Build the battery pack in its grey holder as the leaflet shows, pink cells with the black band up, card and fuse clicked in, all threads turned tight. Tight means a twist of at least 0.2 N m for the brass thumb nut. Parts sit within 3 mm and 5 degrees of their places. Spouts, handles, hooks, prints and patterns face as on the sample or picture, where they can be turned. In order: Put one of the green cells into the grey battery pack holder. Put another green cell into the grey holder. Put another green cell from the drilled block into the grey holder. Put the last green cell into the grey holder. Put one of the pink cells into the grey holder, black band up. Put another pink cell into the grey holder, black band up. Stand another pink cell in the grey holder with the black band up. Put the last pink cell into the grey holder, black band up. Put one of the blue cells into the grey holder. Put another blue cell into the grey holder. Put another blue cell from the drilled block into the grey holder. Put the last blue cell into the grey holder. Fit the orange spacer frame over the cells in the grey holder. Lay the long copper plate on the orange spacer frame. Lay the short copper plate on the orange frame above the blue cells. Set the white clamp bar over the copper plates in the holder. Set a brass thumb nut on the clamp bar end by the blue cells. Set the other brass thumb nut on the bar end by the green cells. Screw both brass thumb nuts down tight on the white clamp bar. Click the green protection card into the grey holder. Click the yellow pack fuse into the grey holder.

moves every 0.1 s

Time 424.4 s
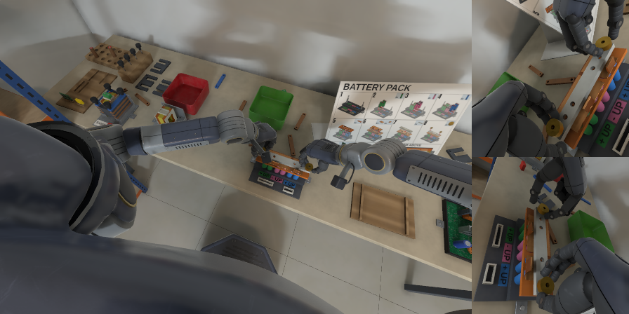C562 R558651323501600500433500574021t515526625i523562625m506563626r491540566l478539559e621561253 L521652339501600500421500439028t515481624i524438625m507438626r490460566l479461559e422603313 E522562

R499500498499506500500i500496500m500501500e501502498 L499500499500506500500t500494500i500502500
R499500498499514500500t500504500i500499500m500498500e501511494 L499500498501515500500t500494500i500499500
R498500498500521500500t501514497i499495498m500493498r500500499l501500499 L499500498501522500500t500494500
R499500498501525500500t502519494i499493497m500490496r500500497l501500497 L499500498500525500500t500494500
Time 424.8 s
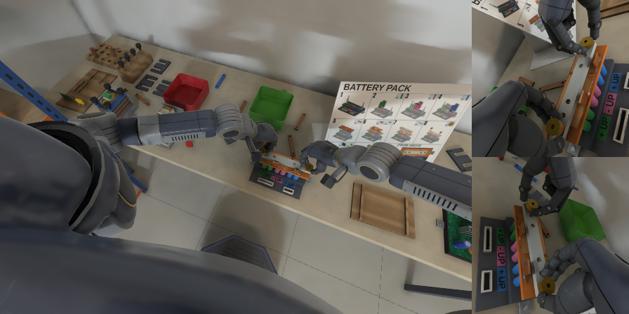C562 R558651322501600499448501585019t514528625i524561625m506563626r491540565l478539559e622566250 L521652338500600500410500456023t515475624i524437626m507437625r490460566l479461559e420597317 E522562

R499500499501528500500t504522493i498491497m500489495 L499500498499527500500t500495500
R500499500500530500500t506524492i498490496m499487494r500500497 L499500499500529500500t500495500
R500499500500528500500t507526491i498490496m499485493r500500497l501501498 L499500499500528500500t500495499i499503499m500502500
R501499500501525499500t506526490i498490496m499484492l501501498 L500499499500524500500t501485495i499509497m499507497r500500498l500500498
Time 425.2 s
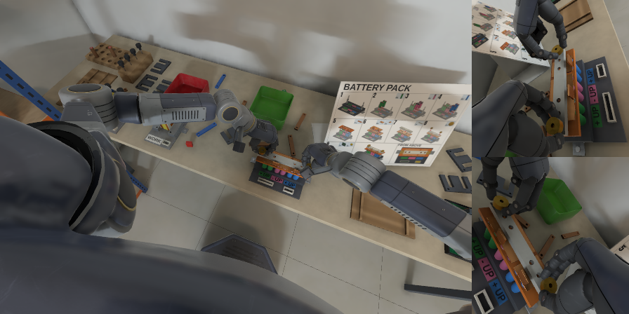C562 R558651322500600500492500600015t513531624i523558624m507564626r491540561l479540556e617587241 L521652339500600500400500501020t517471625i524436626m506436625r490460566l479461559e421585325 E522562

R502499500501517499500t506526490m499483492r500500497l500501498 L500499498500517500500t501476491i498514495m499512495r500500497
R503499500500508499500m498482492r499500497l500500498 L500499498500508499500l501500497
Rt508526490l500500498 Lt498481493i498512496m500510496r500500497
Lt498478492i498513496m500511495r500500497l501499497
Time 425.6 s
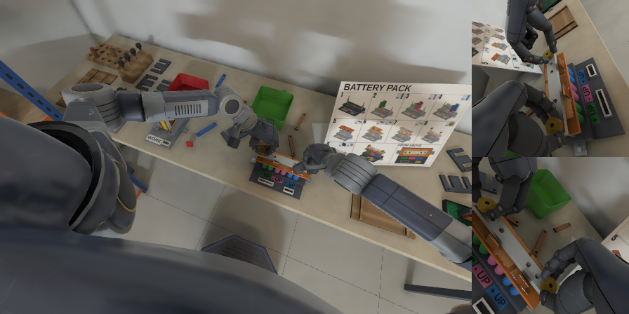C562 R558651322500600500503500600015t513531624i523558624m507564626r490540559l479540553e614593241 L521652338501600500401501512017t518469624i524437625m506438625r490460563l479461557e422585326 E522562

Rr500501498l500501498 Lt498475490i498515495m500513494
R500500499500500500500 Lt498474490i498516495r500500497l500500498
Lr500500497l500500498
R501499499 Ll500500498
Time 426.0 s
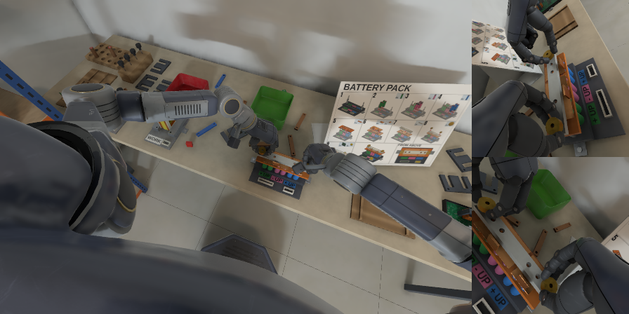C562 R558651322500600500503500600015t513531624i523557624m506564626r490541557l479541551e614593241 L521652339501600500401501512016t518469624i524438625m506438625r491460559l479460553e422585326 E522562

Rt508526489i499492497m499482491r500502499l500501499
R500500499 Lt497473489i497514495r499499498l500499499
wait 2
Lr500498499l500499499
Rt505519494i499495498m499487494 Lt498481493i499510496m500509496r500499499
